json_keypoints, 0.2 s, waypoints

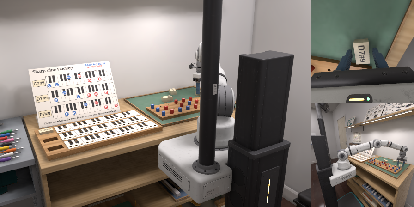R 689 -404 38, -1 1 -100, 28 -96 -1, 50. Base. Camera -757 701 586, 83 -45 -33, -48 -88 -2
{"arm": {"points": [689.6, -405.1, 158.1, 678.7, -370.9, 38.5, 698.6, -437.7, 37.8]}, "base": [0.0, 0.0, 0.000]}

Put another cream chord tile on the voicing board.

{"arm": {"points": [689.7, -405.1, 158.2, 685.5, -393.4, 38.3, 691.9, -415.1, 38.1]}, "base": [0.0, -0.1, -0.001]}
